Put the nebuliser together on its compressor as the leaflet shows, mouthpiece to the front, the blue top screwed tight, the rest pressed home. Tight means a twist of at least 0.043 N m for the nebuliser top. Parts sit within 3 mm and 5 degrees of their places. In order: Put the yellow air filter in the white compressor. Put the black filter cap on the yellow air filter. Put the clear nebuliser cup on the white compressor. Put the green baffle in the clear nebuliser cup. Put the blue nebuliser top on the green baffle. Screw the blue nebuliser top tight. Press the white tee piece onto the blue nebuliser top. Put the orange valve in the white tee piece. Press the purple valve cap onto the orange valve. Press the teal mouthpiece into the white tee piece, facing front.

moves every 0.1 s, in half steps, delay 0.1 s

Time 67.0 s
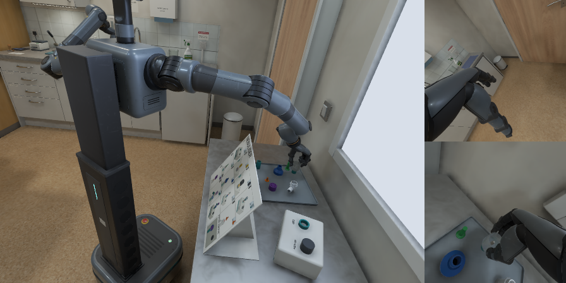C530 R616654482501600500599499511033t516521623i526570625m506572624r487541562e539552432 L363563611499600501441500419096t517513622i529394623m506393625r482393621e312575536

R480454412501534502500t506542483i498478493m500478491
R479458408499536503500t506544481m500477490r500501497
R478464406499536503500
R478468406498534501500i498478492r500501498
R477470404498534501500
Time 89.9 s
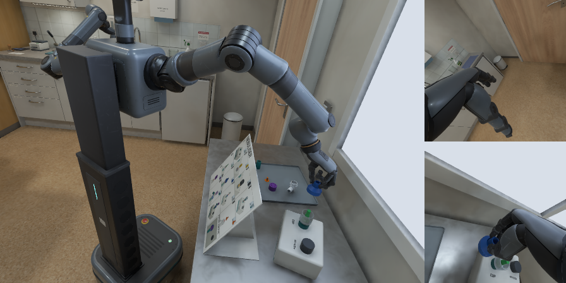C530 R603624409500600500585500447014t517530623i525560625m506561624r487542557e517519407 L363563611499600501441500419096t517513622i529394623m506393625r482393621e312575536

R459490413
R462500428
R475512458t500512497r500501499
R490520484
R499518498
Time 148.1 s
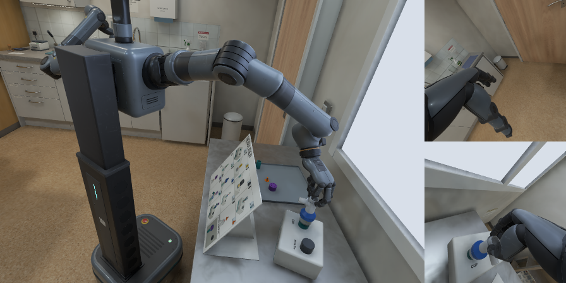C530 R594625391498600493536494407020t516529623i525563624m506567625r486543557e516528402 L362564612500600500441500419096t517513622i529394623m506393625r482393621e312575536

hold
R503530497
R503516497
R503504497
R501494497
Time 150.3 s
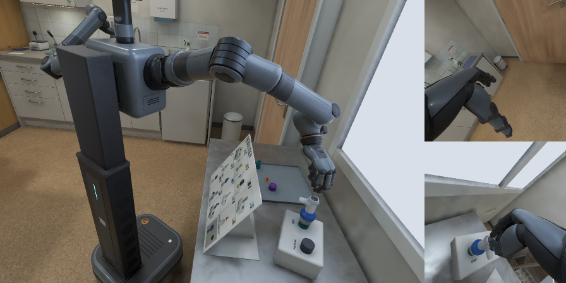C530 R592615398497600495535496406011t517535622i525563624m506562624r487540566e511525399 L363563611499600501441500419096t517513622i529394623m506393625r482393621e312575536

R487518604502504499500
R485526603502506499500
R485534598
R487542596502504499500
R486548594504504499500
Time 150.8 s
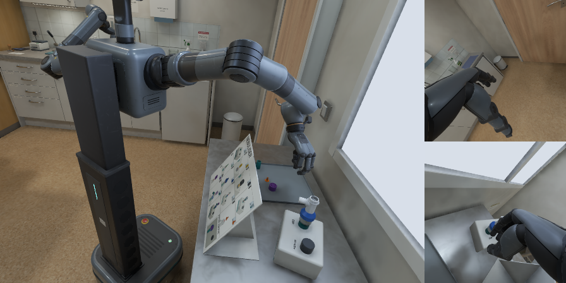C530 R589621426498600496531497405019t517529624i525565625m506564625r487540567e521527407 L363563611499600501441500419096t517513622i529394623m506393625r482393621e312575536

R487552591502504499500
R488556587502504499500
R487560585502504499500
R488564580502504499500e541530575
R489568578504504499500e536534579
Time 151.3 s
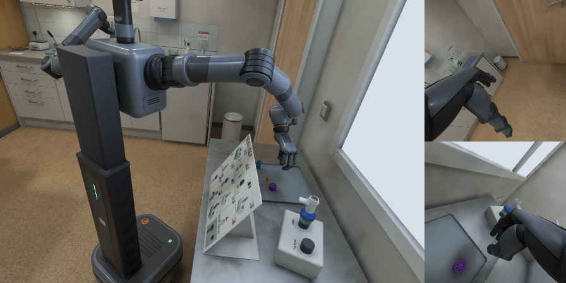C530 R585636451498600497526498404019t517529624i525565625m506564625r487540567e534534424 L363563611499600501441500419096t517513622i529394623m506393625r482393621e312575536

R490570575504504499500
R490574569502504499500
R491576560501504497500
R491570548
R496548525502502499500
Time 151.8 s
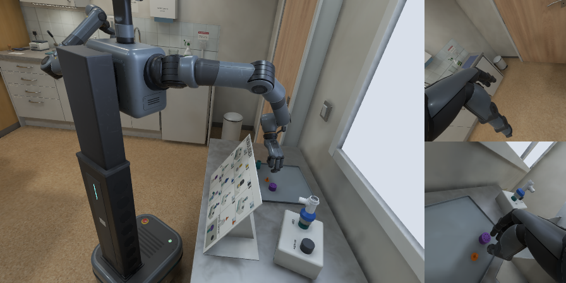C530 R582656471499600499522499402019t517529624i525565625m506564625r487540567e542546445 L363563611499600501441500419096t517513622i529394623m506393625r482393621e312575536

R499528509
R498514501
R500504500
R502502499
hold
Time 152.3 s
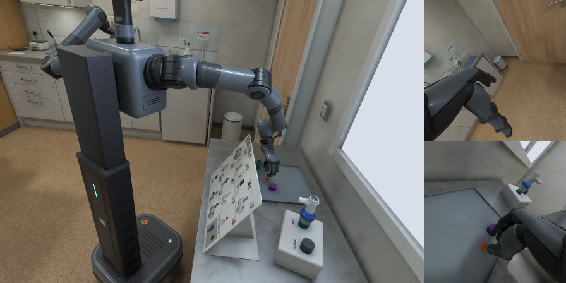C530 R582664475499600500521500402019t517529624i525565625m506564625r487540567e543552450 L363563611499600501441500419096t517513622i529394623m506393625r482393621e312575536

hold
hold
hold
R495516498
R490532497t500504500i500497500m500497500
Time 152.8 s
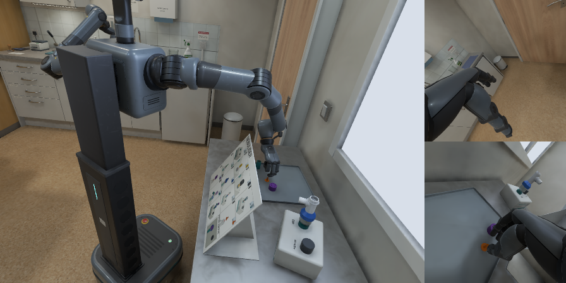C530 R582664475499600500521500402019t517529624i525565625m506564625r487540567e543552450 L363563611499600501441500419096t517513622i529394623m506393625r482393621e312575536

R493538498t500506500i500495500m500495500
R497532499t500506500m500495500
R497520499t500505500i500495500m500494500
Rt500505500i500495500m500494500
Rt500505500i500495500m500494500
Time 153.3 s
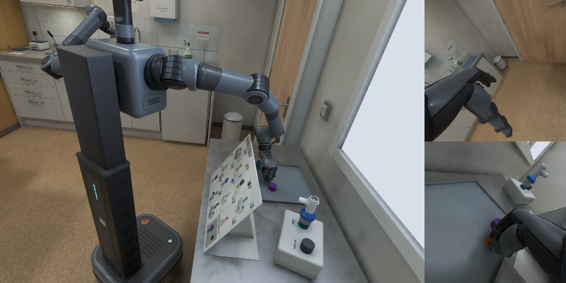C530 R580672474499600500521500402006t517536624i525559625m506557625r487540567e542558453 L364563611499600501441500419096t517513622i529394623m506393625r482393621e312575536

Rt500502500i500498500m500497500
Rt501504498i500498499m500499499r500500499
Rr500500497
Rt501506499i500495499m500498499
R500500500r500500497
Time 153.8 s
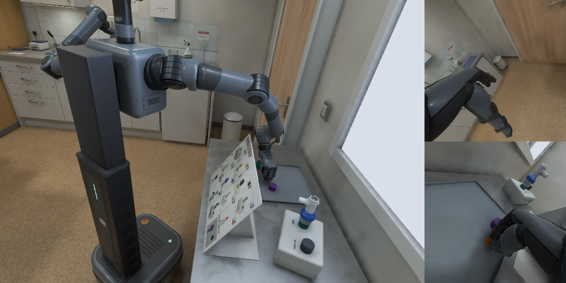C530 R580672474499600500521500402001t517538623i524558625m506553624r487540565e542558453 L363563611499600501441500419096t517513622i529394623m506393625r482393621e312575536

R500496500
R501480497
R508458493500502500500t501505498r500501498
R523442475500504500500
R535434454500504500500
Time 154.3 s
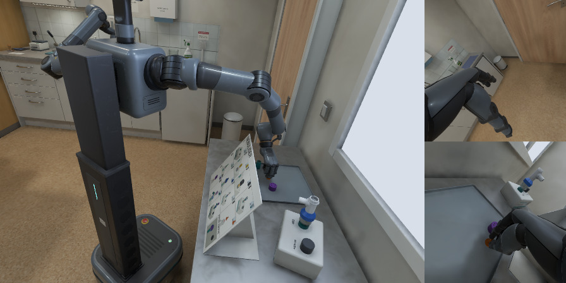C530 R582666473500600500520500402000t516539624i524557626m506551624r487541562e542554451 L363563611499600500441500419096t517513622i529394623m506393625r482393621e312575536

R540432438500506500500
R541432429500506500500
R540432425500506500500
R536434422500506500500
R531436417500504500500
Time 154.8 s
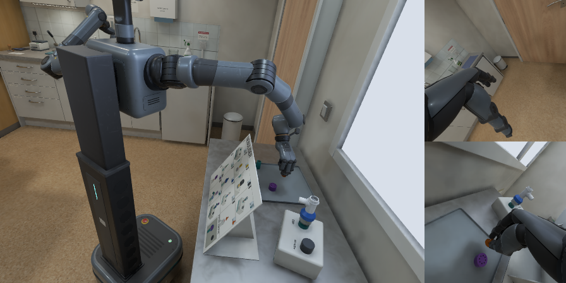C530 R593647454500600500515500401000t516539624i524557626m506551624r487541561e540543436 L363563611499600501441500419096t517513622i529394623m506393625r482393621e312575536

R526438415500504500500
R521440414500506500500
R516440412500506500500
R508442408500506500500
R503444406498506501500
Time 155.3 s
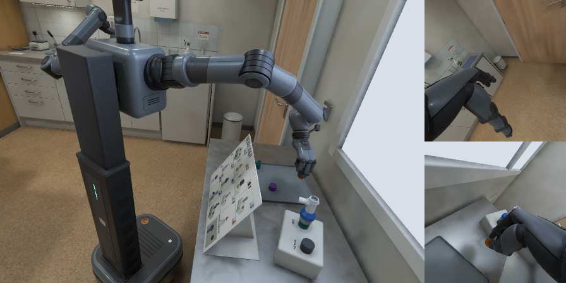C530 R599630430500600501510501401000t516539624i524557626m506551624r487541561e533533421 L363563611499600501441500419096t517513622i529394623m506393625r482393621e312575536

R497448406498504501500
R493450405500504500500
R485454402500506500500t502504499
R479460403500506500500e453484455
R474474412500506500500
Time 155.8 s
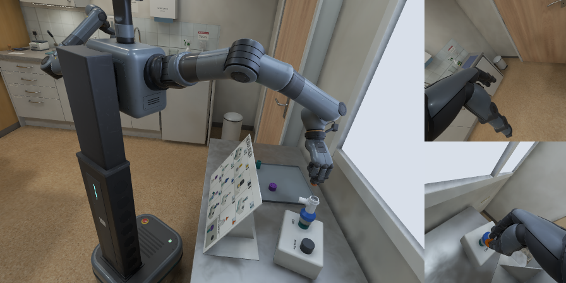C530 R596616404500600500505500400000t516539624i524557626m506551624r487541561e521526407 L363563611499600501441500419096t517513622i529394623m506393625r482393621e312575536

R472488425
R480504454498504501500
R493516486
R499516498
R502508499
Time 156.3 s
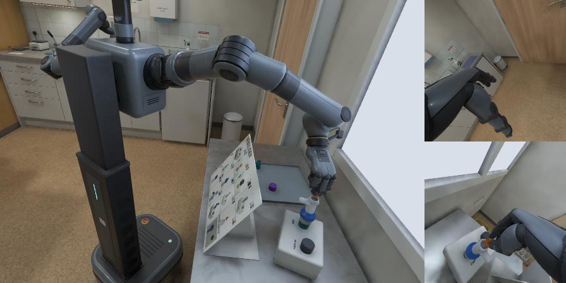C530 R591616390500600500502500400000t517538624i524557626m506551624r487541561e514525401 L363563611499600501441500419096t517513622i529394623m506393625r482393621e312575536

R500504500
hold
hold
hold
R500500500
hold
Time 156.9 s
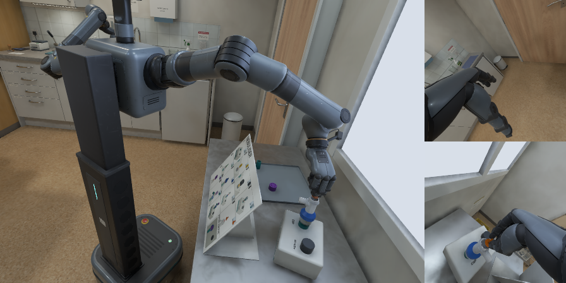C530 R591616390500600500502500400000t517538624i524557626m506551624r487541561e515525402 L363563611499600501441500419096t517513622i529394623m506393625r482393621e312575536

hold
hold
R501510502497500497500
R503520503494500496500
R503524501495500498500
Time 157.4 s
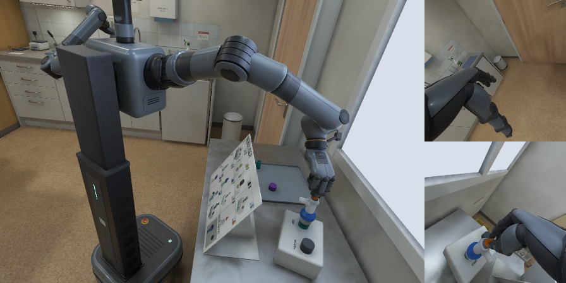C530 R592618390501600498502498400000t517538624i524557626m506551624r487541561e515525402 L363563611500600501441500419096t517513622i529394623m506393625r482393621e312575536

R503522501
R500512500
hold
hold
hold
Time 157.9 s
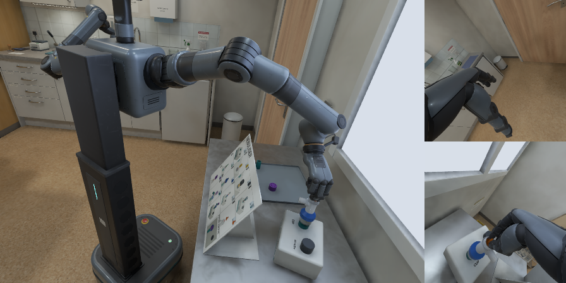C530 R592621390502600497502497400000t517538624i524557626m506551624r487541561e517526404 L363563611500600501441500419096t517513622i529394623m506393625r482393621e312575536

hold
hold
R500500500t501502500i500497499
R499498498t500499500i500499500
Ri500501500m500501500
R500500500t500499500i500502500m500502500
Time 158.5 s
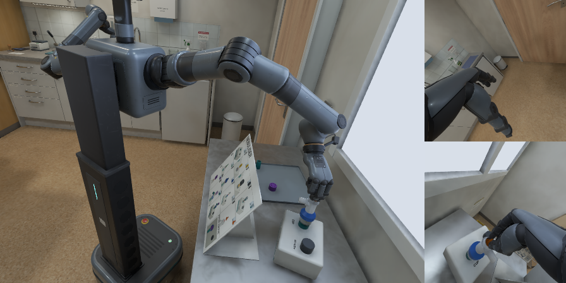C530 R592621390502600497502497400001t516537624i524558626m506551624r487541561e517526404 L363563611499600501441500419096t517513622i529394623m506393625r482393621e312575536

Rt500498500i500503500m500503500
R500496500t500501500i500499500m500501500
R500478500t500494500i500504500m500506501r500500501
R499460504t500489500i501508499m500512501r500499503
R497458527t500485500i501513499m500517501r500499504
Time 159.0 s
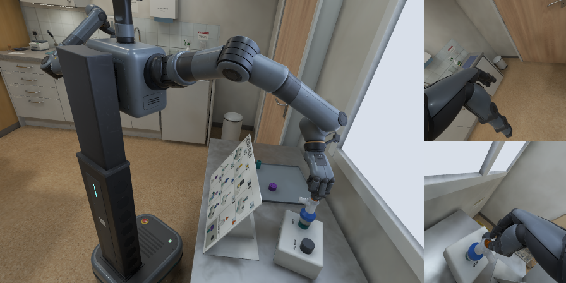C530 R592618390502600497502497400007t516534624i525561626m506556624r487541562e516525403 L364563611499600501441500419096t517513622i529394623m506393625r482393621e312575536

R493470553500498500500t500483500i501515499m500519500r500500504
R491490579i501512500m500514500e505506502
R493510596503498501500
R494528604r500500501
R492540598501498502500
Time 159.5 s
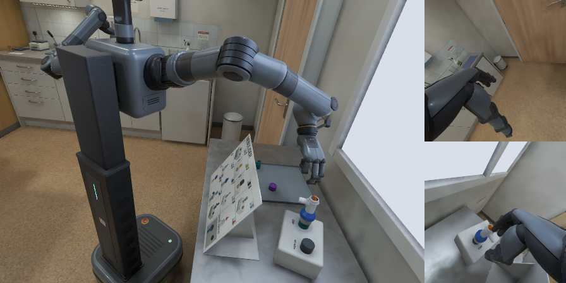C530 R590614409502600498504498400046t516516624i526578625m506578625r487541566e516525403 L363563611499600501441500419096t517513622i529394623m506393625r482393621e312575536

R490550592500498500500
R491556590502498499500
R491562584503498501500
R491566579
R493570579502498499500
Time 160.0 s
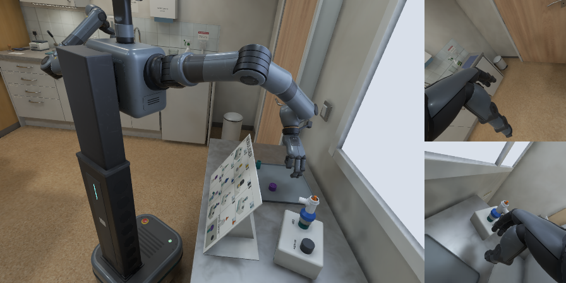C530 R587630435501600498505498400047t516515624i526579625m506578625r487541567e528530415 L363563611499600501441500419096t517513622i529394623m506393625r482393621e312575536

R496574573
R493580570503498501500e537538570
R493580564503496501500
R495580559
R496580548
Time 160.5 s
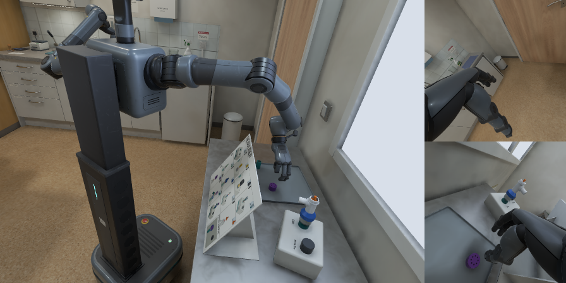C530 R586651454500600500507500400047t516515624i526579625m506578625r487541567e539541433 L363563611499600501441500419096t517513622i529394623m506393625r482393621e312575536

R498560530
R499536511502498499500
R499518503
R498508501
R500504500
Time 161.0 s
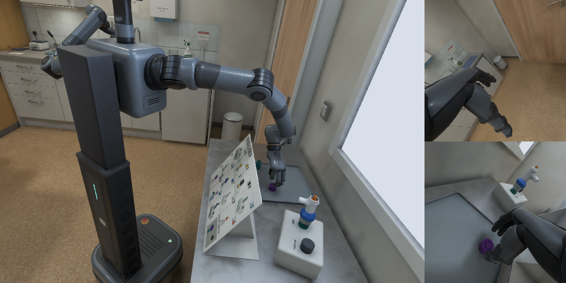C530 R585664460500600500508500400047t516515624i526579625m506578625r487541567e542551443 L363563611499600501441500419096t517513622i529394623m506393625r482393621e312575536

hold
hold
hold
hold
R499516498
R499534498t500504500i500497500m500497500
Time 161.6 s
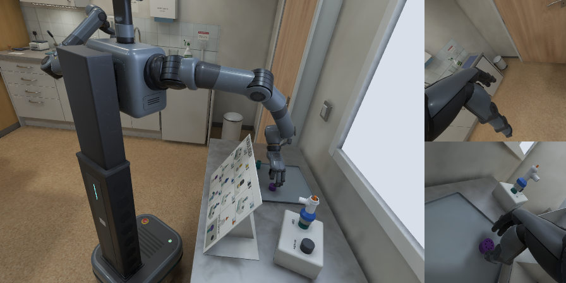C530 R585664460501600500508500400047t516515624i526579625m506578625r487541567e542551443 L363563611499600501441500419096t517513622i529394623m506393625r482393621e312575536

R500540500t500507500i499494500m500495500
R500534500m500495500
R500520500t500505500i499494500m500495500
Rt500505500i499494500m500495500
Rt500505500i499494500m500495500
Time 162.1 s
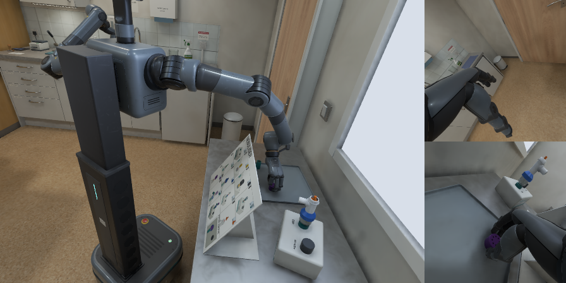C530 R585673460500600500508500400034t516522624i526572625m506573625r487541567e542558446 L364563611499600501441500419096t517513622i529394623m506393625r482393621e312575536

Rt500500499i499493500m500499500
Rt502518495i499491497m500492497r500500499
R500500500t504536486i499484494m500484493r500500497
R500496500t505538485i499483493m500484493
R499476498t504533488i499484495m500485494r500500497
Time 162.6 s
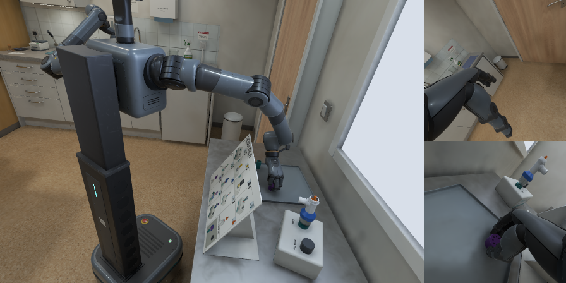C530 R585673460501600500508500400026t516525623i525567624m506569624r487541566e542558446 L363563611499600501441500419096t517513622i529394623m506393625r482393621e312575536

R500454494m500484494r500500497
R503434478i499484495r500500497
R505422458500502500500t505533487i499483495r500500497
R507424440t505535485i499482494m500482493r500500497
R509430429499502503500t506539482i498479493m500480492
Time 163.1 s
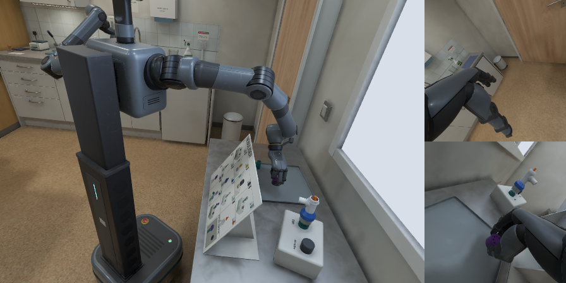C530 R586659455501600500508500400024t516527623i525567624m506569624r487541561e541547438 L363563612499600500441500419096t517513622i529394623m506393625r482393621e312575536

R510436425t507543479i498477491m500478491r500501497
R512438424500502500500m500478490
R512438424500502500500
R509438423r500501499
R509436423498502501500
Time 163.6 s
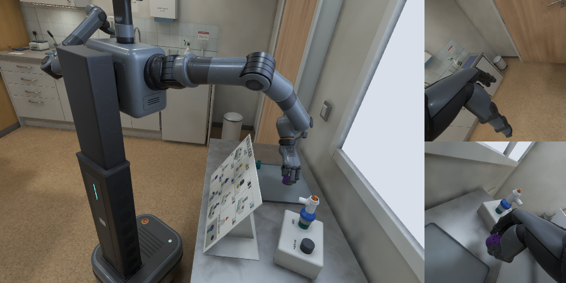C530 R589640434501600500506500400023t516528623i525566624m506569624r487542557e533535420 L364563611499600501441500419096t517513622i529394623m506393625r482393621e312575536

R510436425
R512436424500502500500
R510438425
R509436423500502500500
R509438423
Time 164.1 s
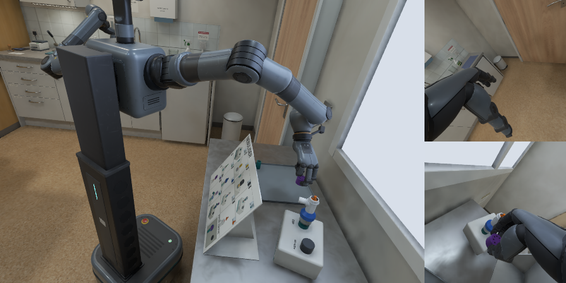C530 R591623413500600500505500400023t516528623i525566624m506569624r486542556e522527408 L363563611499600501441500419096t517513622i529394623m506393625r482393621e312575536

R512442424498502501500e467492473
R511452428498502501500
R509476442500502500500
R505502458500502500500
R504518480
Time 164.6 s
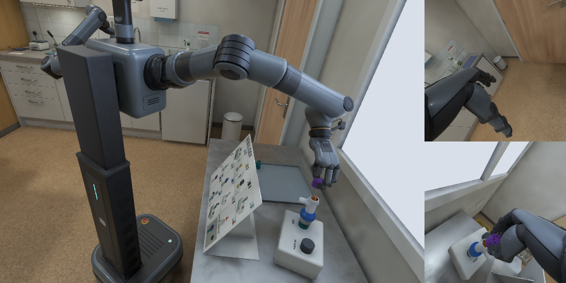C530 R594609393500600500503500400023t516528623i525566624m506569624r486542556e514524402 L363563611500600501441500419096t517513622i529394623m506393625r482393621e312575536

R502524493
R500518500
R500508500
hold
R500502500
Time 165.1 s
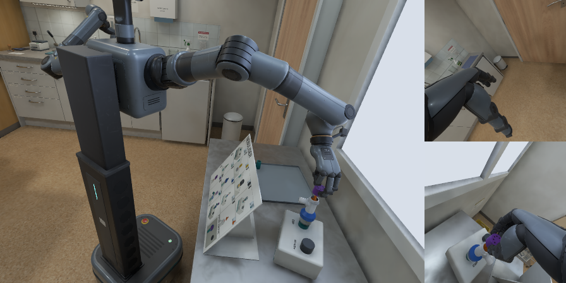C530 R594614390500600500503500400023t516528623i525566624m506569624r486542556e515525403 L364563611499600501441500419096t517513622i529394623m506393625r482393621e312575536

hold
R500500500
hold
hold
R498510505494500496500
R494522508491500493500
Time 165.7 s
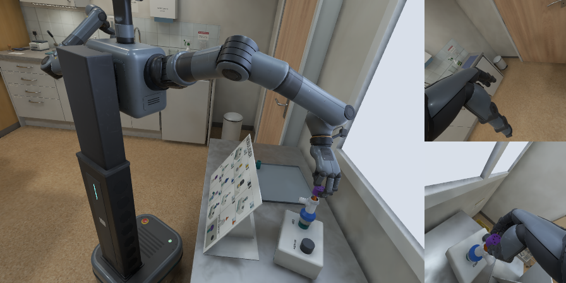C530 R594614390500600500503500400023t516528623i525566624m506569624r486542556e515525403 L363563611499600501441500419096t517513622i529394623m506393625r482393621e312575536

R496528508
R499530503
R500528500
R500524500
R500518500
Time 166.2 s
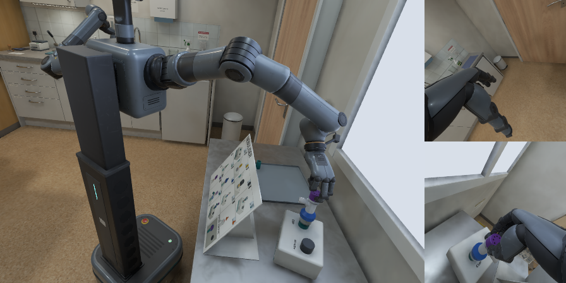C530 R594621391503600496503495400024t516527623i525566624m506569624r486542556e518526405 L363563611499600501441500419096t517513622i529394623m506393625r482393621e312575536

hold
Rt509543478m500477490
hold
R500508500
R500516500
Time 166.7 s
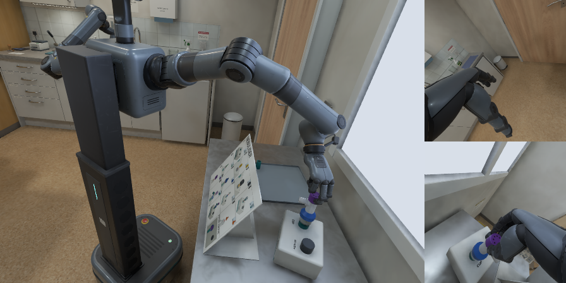C530 R594622391504600496502496400025t517527623i525567624m506570624r486542556e519526405 L363563612500600500441500419096t517513622i529394623m506393625r482393621e312575536

R500528500
R501534502
R497530499t501534481i499486494m500476490
R500516506t501523487i499483494m500488496
R497502510t502519489i498481493
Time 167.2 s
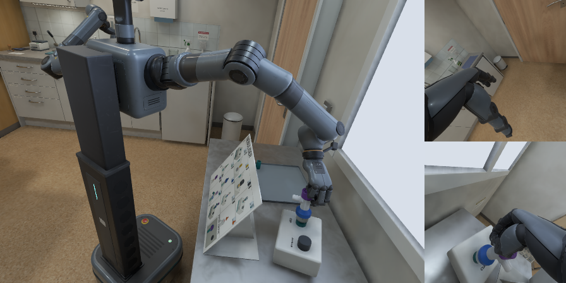C530 R594628390503600496502495400000t521551615i525558622m506553618r486543556e521527407 L364563611499600501441500419096t517513622i529394623m506393625r482393621e312575536

R495496510t503519489i498479492m500491497
R500496511t503520488i498477491m500490496
Rt503521487i498477490m500489495
Rt504521486 L498500501
Rt503518489i498479491m500491495r500501499
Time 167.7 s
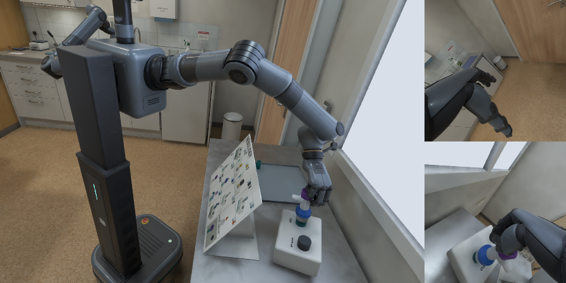C530 R594627390503600496503496400000t519553616i524558624m506551620r486543556e521527407 L364563611499600501441500419096t517513622i529394623m506393625r482393621e312575536

Rt502511492i499484493m500494497r500501498
R498500507t501505496i499488496m500497499r500501498 L501502504
R500500506t500498500i499492498m500500501r500501498 L501502504
Rt497485506i500500502m500508504r501497512
Ri500498502m500507504
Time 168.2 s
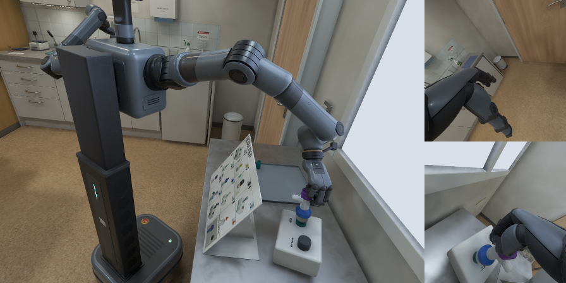C530 R594627390503600496503496400000t519551616i524558624m506552621r486543554e521527407 L363563611499600501441500419096t517513622i529394623m506393625r482393621e312575536

Ri500496501
hold
R500500500i500496499 B500500500
R499500498t499497501
Rt499496501i500495499m500497499
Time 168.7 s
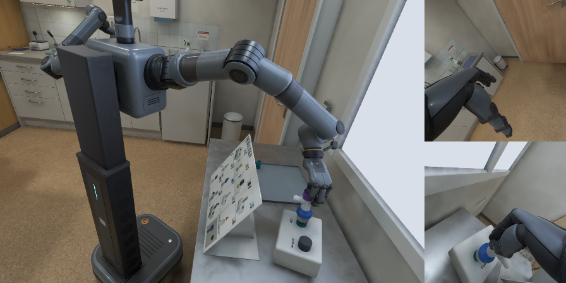C530 R594627392503600496503496400001t518539621i524554626m506560625r487540566e521527407 L363563611499600501441500419096t517513622i529394623m506393625r482393621e312575536

Rt499497501i500495499r500500498
Rr500500497 L499500503
R496500499t500512496i499491497m500491496
R502500499t503529486i499482491m500484491r500500497
R508500499t506539476i498475487m500478487r500500497 L497500499
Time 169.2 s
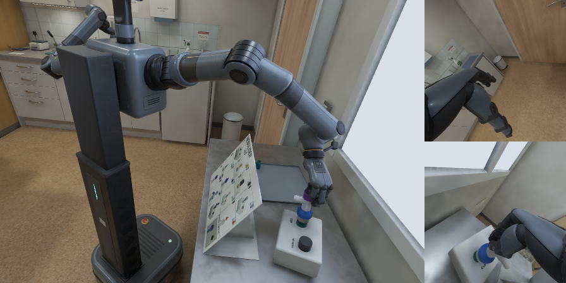C530 R594627391503600496503496400000t518538622i524550625m506558625r487540564e521527407 L363563611499600501441500419096t517513622i529394623m506393625r482393621e312575536

R510498499t506536477m500481488
R509498501t507533479i498474486m500484490r500500497 L498502501
R509496501t508533479i498473485m500484490
R510496503r500501497
R511496501i498478487m500484490
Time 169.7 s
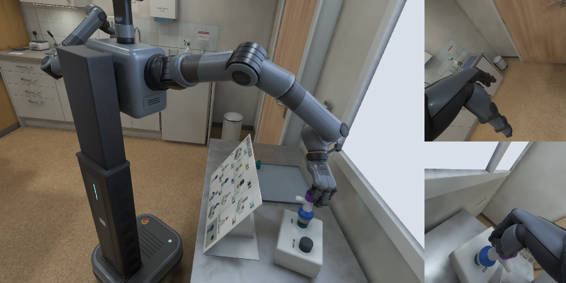C530 R597628389503600496503496400000t515546620i524549625m506551622r487541559e523529409 L364563611499600501441500419096t517513622i529394623m506393625r482393621e312575536

R511494501t508533479m500483490
R509494501r500501499
R507494502m500483489
R503494503r500501499
Ri498473486
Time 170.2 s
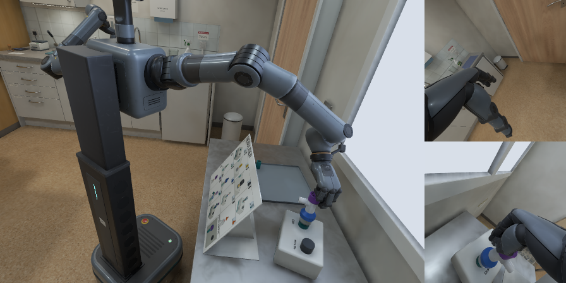C530 R600628389503600496503496400000t515547619i524551625m506551623r487542557e525530410 L363563611499600501441500419096t517513622i529394623m506393625r482393621e312575536

hold
hold
R499498503t507529482i498475487m500485490r500501499
Rt505523486i498480490m500489493r500501498
Rt504516491i499484493m500493496r500501498
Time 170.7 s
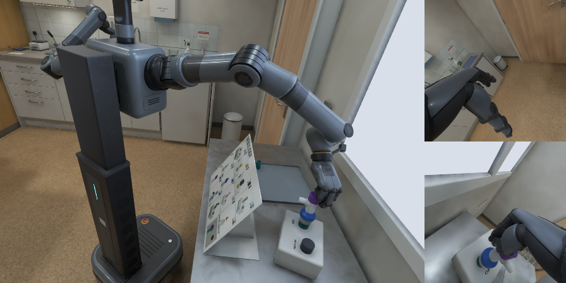C530 R601628389503600496503496400000t515547620i524550625m506551622r486543556e525530411 L363563611499600501441500419096t517513622i529394623m506393625r482393621e312575536

Rt502509495i499488495m500496498r500501498
Rt501502498i499493497m500499500r500501498
R500498500t501498499i500495498m500502501
Rt500492501i500504501m500509502r500499501
R498500501t499479502i502521504m500521503r500499506
